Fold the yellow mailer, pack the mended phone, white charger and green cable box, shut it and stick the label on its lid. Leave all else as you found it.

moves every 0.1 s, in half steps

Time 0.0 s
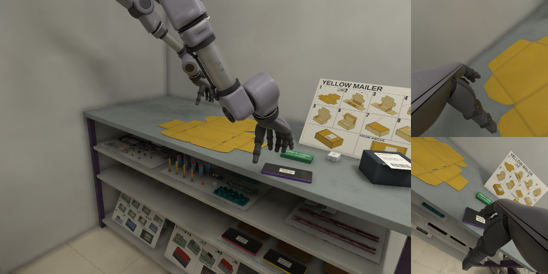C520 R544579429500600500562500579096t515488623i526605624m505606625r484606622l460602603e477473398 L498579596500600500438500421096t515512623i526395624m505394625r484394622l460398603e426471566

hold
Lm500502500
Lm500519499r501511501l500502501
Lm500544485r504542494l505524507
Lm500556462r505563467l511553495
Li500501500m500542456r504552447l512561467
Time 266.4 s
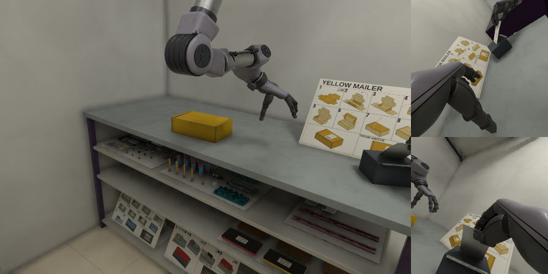C520 R645566424470546583506414550000t515541624i521553624m505551626r489552621l472549609e618512336 L566566487518597516402517506096t515512623i526395624m505394625r484394622l460398603e488512418

R497452474
R494454469
R494460469
R497476480
R500492494
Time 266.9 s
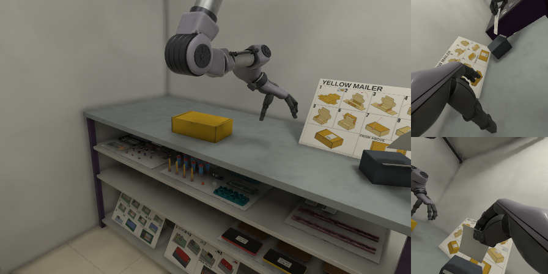C520 R644556418470546583506414550000t515541624i521553624m505551626r489552621l472549609e620503323 L566566487518597516402517506096t515512623i526395624m505394625r484394622l460398603e488512418

hold
hold
hold
hold
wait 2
Ri500494498
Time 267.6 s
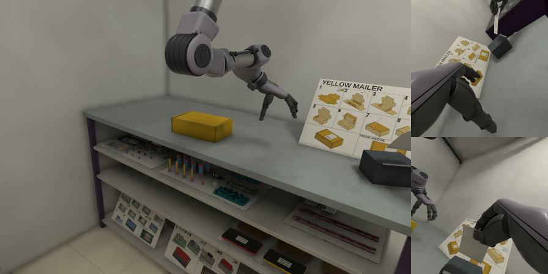C520 R644556418470546584506413550000t515541624i521553624m505551626r489552621l472549609e620503323 L566566487518597516402517506096t515512623i526395624m505394625r484394622l460398603e488512418

hold
hold
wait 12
Rt500507498 B500501500
B498505500
B496510500
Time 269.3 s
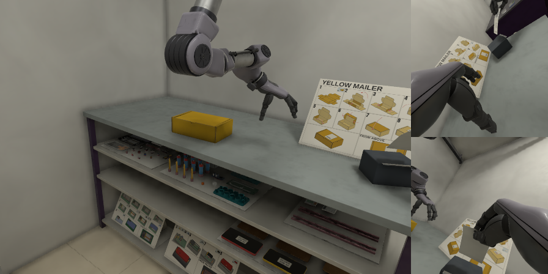C520 R644556418470546584506413550000t515540624i521552624m505551626r489552621l472549609e619503323 L565566487518597516402517506096t515512623i526395624m505394625r484394622l460398603e487512419

B494516500
B492522500
B490527499
B488533499
B486538500
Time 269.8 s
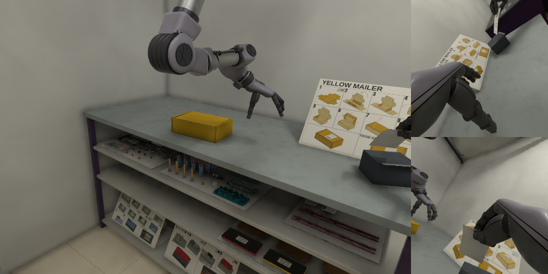C520 R631556423470546584506413550000t515540624i521552624m505551626r489552621l472549609e606503329 L553566492518597516402517506096t515512623i526395624m505394625r484394622l460398603e475512424

B484542500
B482547499
B482550499
B480555499
B479558499
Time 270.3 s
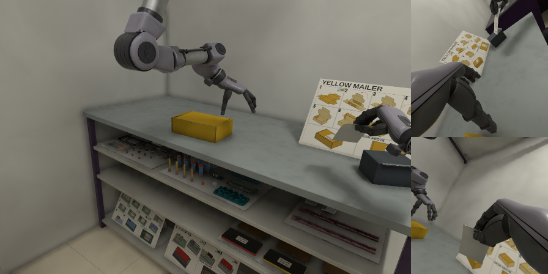C520 R609556433470546584506413550000t515540624i521552624m505551626r489552621l472549609e581503339 L531566502518597516402517506096t515512623i526395624m505394625r484394622l460398603e449512435

B477561499
B476564499
B475566499
B475567499
B475569500
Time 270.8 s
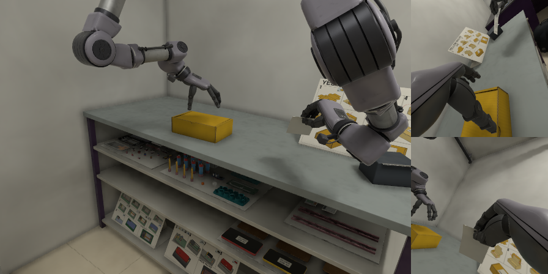C520 R572556448471546584507413550000t515540624i521552624m505551626r489552621l472549609e547503354 L494566518518597516402517507096t515512623i526395624m505394625r484394622l460398603e415512450

B475570500
B474571499
B474569499
B474569499
B475569499
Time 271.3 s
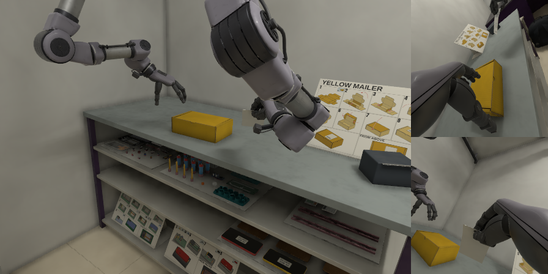C520 R536556464471546584507414550000t515540624i521552624m505551626r489552621l472549609e510503369 L458566533518597516402517507096t515512623i526395624m505394625r484394622l460398603e379512466

B476567499
B477563499
B477561499
B478559499
B479556499
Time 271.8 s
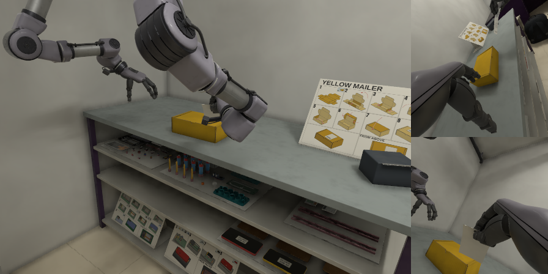C520 R502556478471546584507413550000t515540624i521552624m505551626r489552621l472549609e476503384 L424566548518597516402517507096t515512623i526395624m505394625r484394622l460398603e345512481

B481551499
B482547500
B485542500
Ri499493498m500496498 B486537499
B488533499
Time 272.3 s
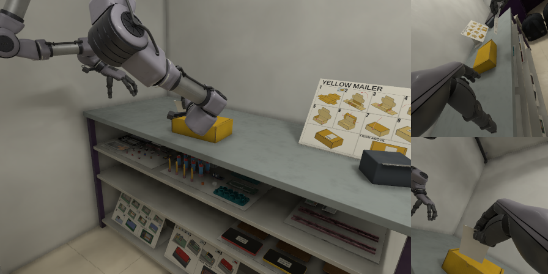C520 R480556488471546584507413550000t515540624i521552624m505551626r489552621l472549609e452503394 L402566558518597515402517507096t515512623i526395624m505394625r484394622l460398603e321512492

B490528500
B492522500
B494517500
B496511500
B498505500
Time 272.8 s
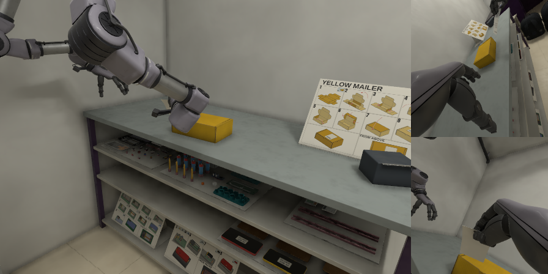C520 R467556494471546584507413550000t515540624i521551625m505551626r489552621l472549609e441503399 L390566564518597515402517507096t515512623i526395624m505394625r484394622l460398603e311512497

hold
hold
hold
hold
hold
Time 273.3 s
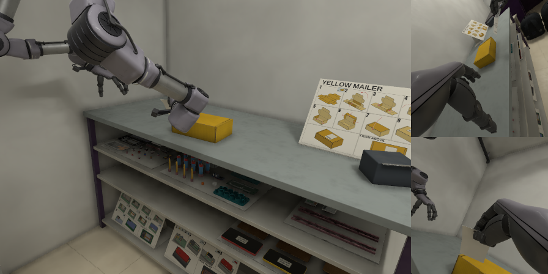C520 R467556494471546584507413550000t515540624i521551625m505551626r489552621l472549609e441503399 L390566564518597515402517507096t515512623i526395624m505394625r484394622l460398603e311512497

hold
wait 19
Rt501508498i500494497m500497499
hold
hold
hold
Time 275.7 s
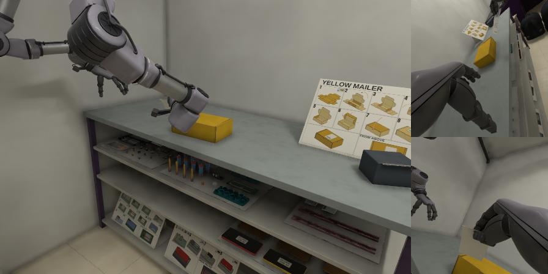C520 R467556494471546584507413550000t515540624i521551624m505551626r489552621l472549609e441503399 L390566564518597515402517507096t515512623i526395624m505394625r484394622l460398603e310512497

hold
hold
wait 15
R522504531500510500500
R545508561500518500500
R553508576500522500500
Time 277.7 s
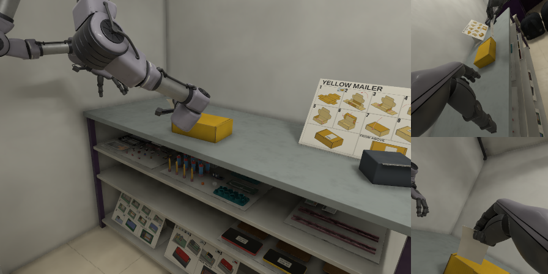C520 R473557502479546586511413549000t515540624i521551624m505551626r489552621l472549609e441506404 L390566564518597516402517507096t515512623i526395624m505394625r484394622l460398603e311512497

R556508574500522500500t501507497m500495497
R554510572500522500500
R554508574500522500500
R552510573500522500500
R554510572498524499500
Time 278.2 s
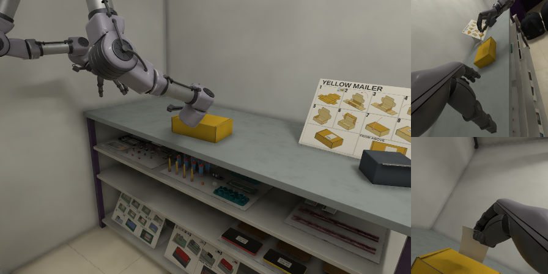C520 R488560523496545589521413545000t515540624i521551624m505551626r489552621l472549609e441515420 L390566564518597516402517507096t515512623i526395624m505394625r484394622l460398603e311512496

R554510574498524499500
R549510568500522500500
R531522544500514500500
R511532513
R498538493
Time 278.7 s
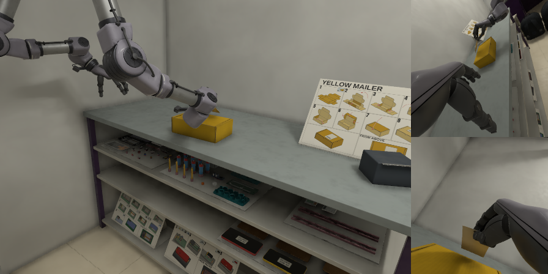C520 R497566534507545589527413542000t515540624i521551624m505551626r489552621l472549609e444518435 L390566564518597516402517507096t515512623i526395624m505394625r484394622l460398603e311512497

R493536488
R490534485
R488534482
R488536482m500497499
R491536487
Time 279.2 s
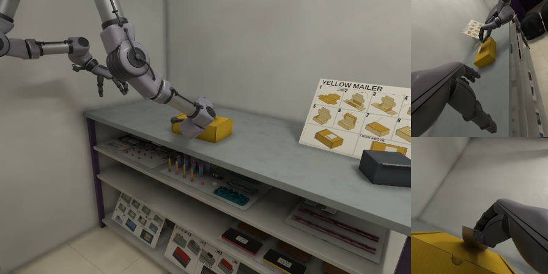C520 R495574530507545589527413542000t515540624i521551624m505551626r489552621l472549609e445519439 L390566564518597515402517507096t515512623i526395624m505394625r484394622l460398603e310512497

R493538490
R494536492
R497522495
hold
hold
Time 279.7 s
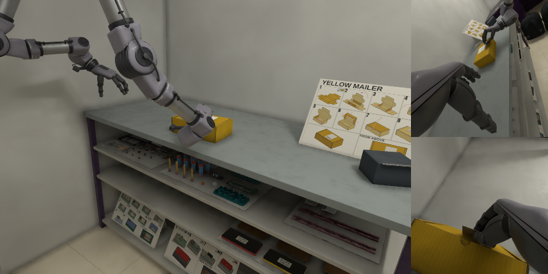C520 R494581528507545589527413542000t515539624i521551624m505551626r489552621l472549609e449518445 L390566564518597516402517507096t515512623i526395624m505394625r484394622l460398603e311512497

hold
hold
hold
hold
hold
hold
hold
Rm500496498
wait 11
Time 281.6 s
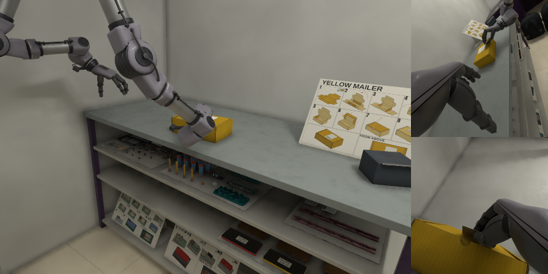C520 R494581528507546589527413542000t515539624i521551624m505551626r489552621l472549609e449518445 L390566564518597515402517507096t515512623i526395624m505394625r484394622l460398603e310512497

R499496502487500502500t501506498i500496498m500497498
R501492502476500506500t500502500i500499500m500499500
R501490504471502506500t500499500i500501500m500501500
R502490509471502506500m500501500r500501500l500501500
R501490511472502504500t500499500i500501500m500501500r500502500l500502500
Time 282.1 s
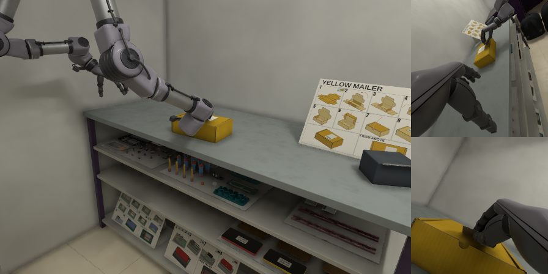C520 R494580529505562578530425558000t515538624i521552624m505552626r489552621l472549609e441519434 L390566564518597515402517507096t515512623i526395624m505394625r484394622l460398603e310512497

R502492509472502504500t500499500i500501500m500502500
R503494511471502506500t501496500i500504500m500504500r500504500l499504500
R505494512471502506500t501491500i501508501m500509500r499508500l499506500
R504494514472504504500t501487499i501512501m500513499r499510500l497514500
R504498514472504504500t500483499i501514501m500513499r499510501l497516500
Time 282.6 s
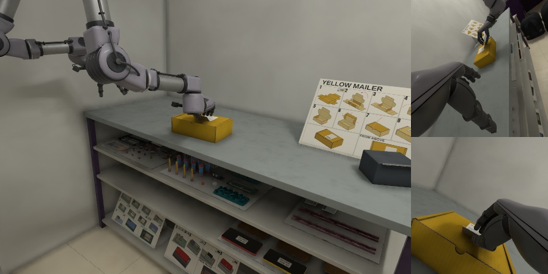C520 R495579531503581559534444575015t515530624i522560625m505560626r488560621l470557609e432521435 L390566564518597516402517507096t515512623i526395624m505394625r484394622l460398603e311512497

R504500514471502506500t500482499i501513501m500512500r499511501
R505500512469502506500t500481499i501513500m500511500r499512501l497513500
R505502512469502506500t500481498i501512500m500511500r499512500l497513500
R503504511469502506500t500482498i501512500m500511500r499513500l497514500
R503504511469502506500t500487499i501507500
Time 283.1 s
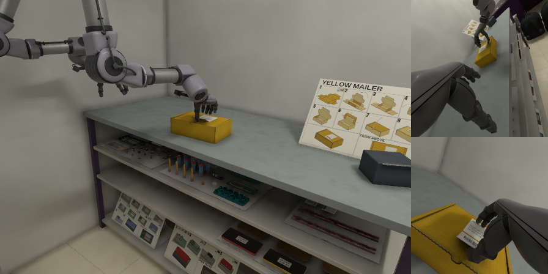C520 R496580534499593536538467586061t515504622i523580625m505579625r486578622l465580610e427523447 L390566564518597516402517507096t515512623i526395624m505394625r484394622l460398603e311512497

R503504511470502504500t500493500l499504500
R505504512472502504500t500499501
R504506514471502506500t500504501
R504508514471502506500t500508501
R504506514472500504500t500509501
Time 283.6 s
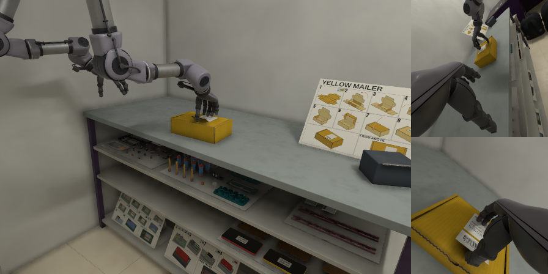C520 R497581536494599510541493591068t515500623i524583625m505583626r486583622l464584610e428522461 L390566564518597516402517507096t515512623i526395624m505394625r484394622l460398603e311512497

R502504507482500503500t500508500
Rt500507500
R500502500t500506500
Rt500504501i500499500m500499500r500499500l500499500
Rt500507501i500497500m500498500r500495500l501496500
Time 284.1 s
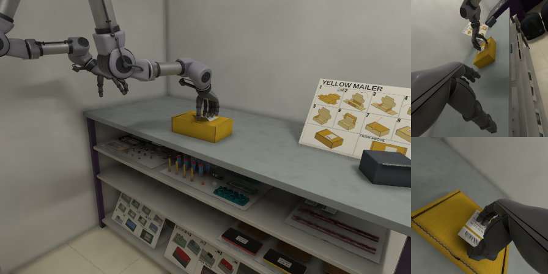C520 R497582536493600502541501591060t515508623i524583625m505583626r486583622l464584610e429522465 L390566564518597515402517507096t515512623i526395624m505394625r484394622l460398603e310512497

Rt500511501i500494500m500497500r501494500l501494500
Rt500508500i500496500
R500500500t500502501i500501501m500501500r500501500l500500499
R499500498t500489502i501512502m500511501r499512501l498510499
R497500495t500479500i502522500m500521500r498521500l496520496
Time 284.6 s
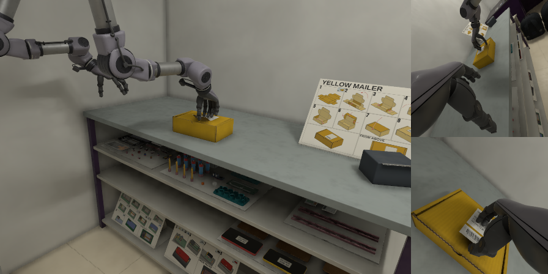C520 R497582536493600502541501591052t515514625i523580626m505581626r486579622l465579609e429522465 L390566564518597515402517507096t515512623i526395624m505394625r484394622l460398603e310512497

R495500495t500478499i502517500r498519499
R496502493t500484497i501513498m500518498r499514499l498509497
R497502495m500512499r499507499l499505498
R497500495t500498499m500509498
R497500497m500501500
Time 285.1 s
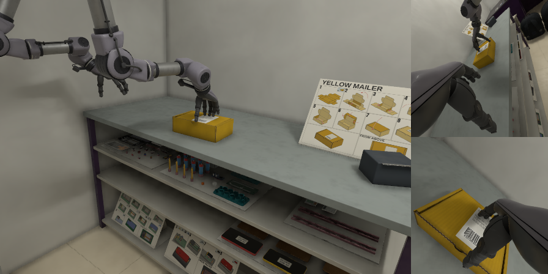C520 R496582535493600502541501591096t515490623i526602626m505607625r484603622l461599605e428522463 L390566564518597515402517507096t515512623i526395624m505394625r484394622l460398603e310512497

R497500495m500496500r500501500
R497500495m500495501
R497500495
R497500495
R497500497
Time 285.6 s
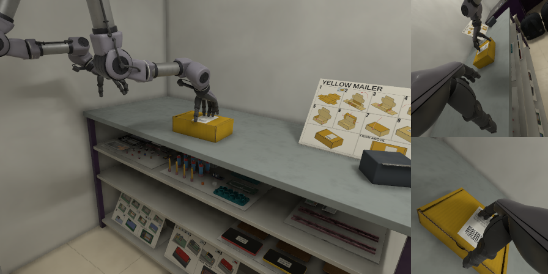C520 R495582534493600502541501591096t515490623i526602626m505604625r484604621l461599605e427522462 L390566564518597515402517507096t515512623i526395624m505394625r484394622l460398603e310512497

hold
hold
R500500500
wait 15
R502500501499498498500
R505502504493488490500
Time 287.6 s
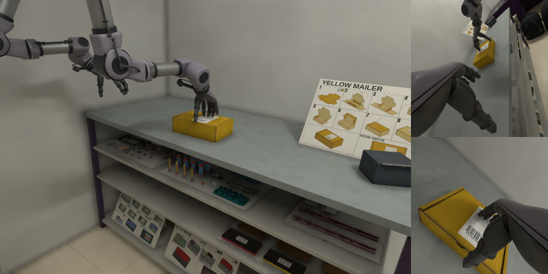C520 R495582533495600501539501592096t515490623i526602626m505604625r484604621l461599605e427522462 L390566564518597515402517507096t515512623i526395624m505394625r484394622l460398603e310512497

R508504509488480484500
R509506511487476482500
R505508504490478483500
R492508485497488489500
R478510467505496495500m500504500
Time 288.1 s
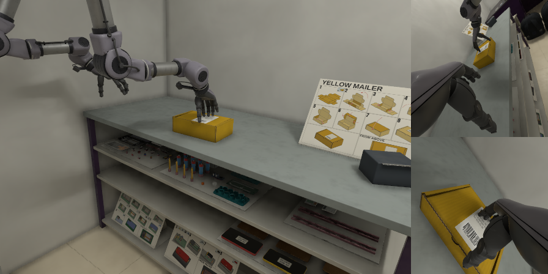C520 R497582533509599496525501597096t515490623i526602625m505605625r484604621l461599605e425522465 L390566564518597516402517507096t515512623i526395624m505394625r484394622l460398603e311512497

R472512459509498498500i500502499
R473512457511500499500m500500501
R474510459509500498500
R472510459506500500500m500498501
R474510459
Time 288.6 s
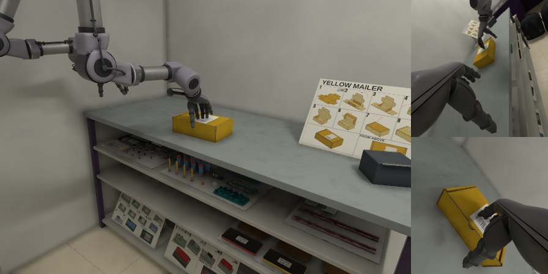C520 R490584523511599505524492597096t515490623i526602626m505607625r484604621l461599605e418523451 L390566564518597515402517507096t515512623i526395624m505394625r484394622l460398603e310512497

R482510462i500503499m500497501
R499508466m500496501
R518508474i500503499m500494501
R528506475
R530504482i500502499m500493501
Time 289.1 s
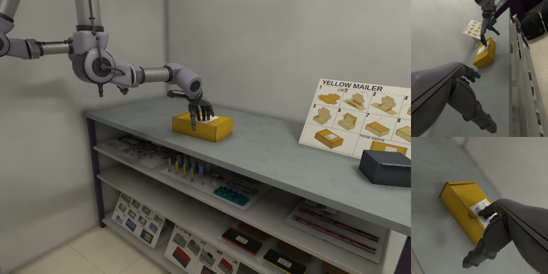C520 R492584517511599506524492597096t515490623i526604625m505607625r484604621l461599605e420523443 L390566564518597515402517507096t515512623i526395624m505394625r484394622l460398603e310512497

R529502502m500493500
R526500524
R527500537494502500500
R526498539491502502500
R524496540486500504500i501505498m500501501
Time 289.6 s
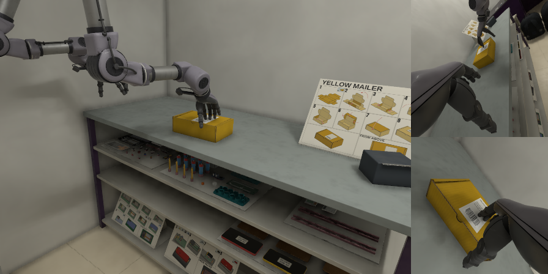C520 R500583524510599502524496597095t515490623i525601626m505598625r484604621l461599605e426523450 L390566564518597516402517507096t515512623i526395624m505394625r484394622l460398603e311512497

R524498540484500504500i501507497m500503501
R526500539486500504500i501508497m500505501
R524504538489500503500i501508496m500507500
R523506536i501507496m500508500
R517506536i500502499m500509500
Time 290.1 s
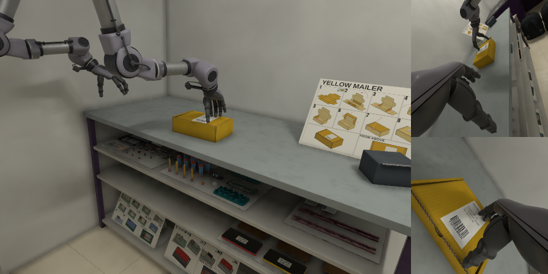C520 R506582534509599494524503597096t515490623i526605624m505598625r484604621l461599605e434521465 L390566564518597516402517507096t515512623i526395624m505394625r484394622l460398603e311512497

R496506528i500501500m500510501
R476506524i500499500m500510500
R465510521m500508500
R468510518
R479510509m500502500
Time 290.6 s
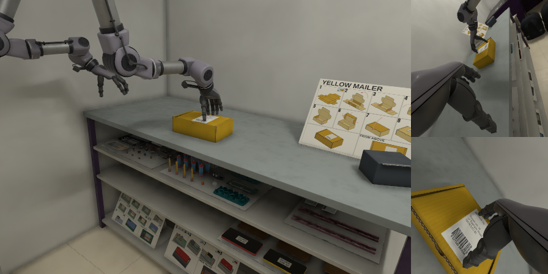C520 R502582540509599494524503597096t515490623i526604625m505608625r484604621l461599605e431520470 L390566564518597516402517507096t515512623i526395624m505394625r484394622l460398603e311512497

Ri500499500m500500501
Rm500499500
Ri500499501m500498501
Rm500497501
Rm500496501
hold
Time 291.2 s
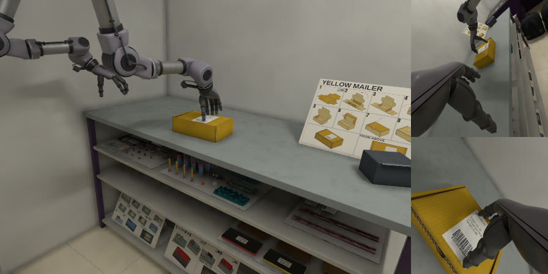C520 R502582540509599495524503597096t515490623i526603625m505607625r484604621l461599605e430520470 L390566564518597516402517507096t515512623i526395624m505394625r484394622l460398603e310512497

Rm500495501
Rm500495501
Rm500494501
Ri500501500m500493501
R493510496495500503500
Rm500493501
Ri500502499m500493501
Rm500493501
R495510495i500503499m500493501
Rm500493501
Ri501505498
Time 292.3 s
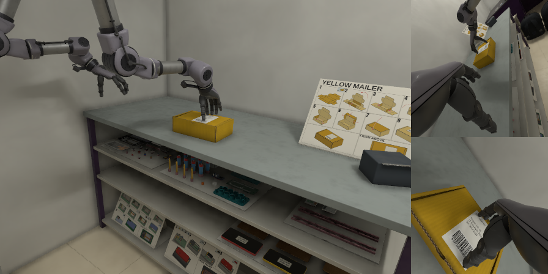C520 R501582540509599494525503597096t515490623i526602626m505604625r484604621l461599605e430520471 L390566564518597516402517507096t515512623i526395624m505394625r484394622l460398603e310512497

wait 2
Ri501505498
Ri501506498
hold
Ri501506498m500495502
hold
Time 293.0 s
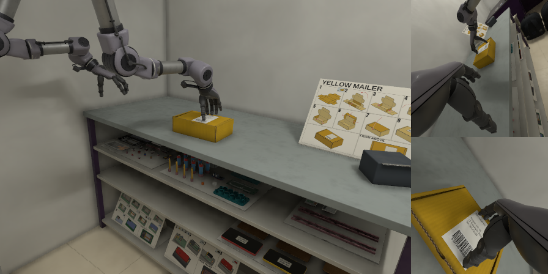C520 R501582540509599494524503597096t515490623i526606624m505603625r484604621l461599605e430520471 L390566564518597516402517507096t515512623i526395624m505394625r484394622l460398603e310512497

hold
Ri500498500
Ri500497501m500496501
Ri500497501
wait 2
Rm500497501
hold
Ri500499501
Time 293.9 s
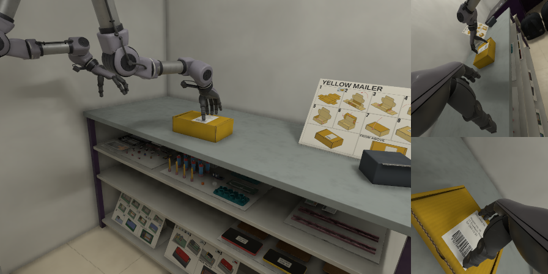C520 R501582540509599494524503597096t515490623i526604625m505603626r484604621l461599605e430520471 L390566564518597516402517507096t515512623i526395624m505394625r484394622l460398603e310512497

hold
Ri500498501m500498501
hold
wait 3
R499470483t500499500i500501500m500500501r500501500l500502499
R498440462t500498499i500502499m500502500r500502500l499503498
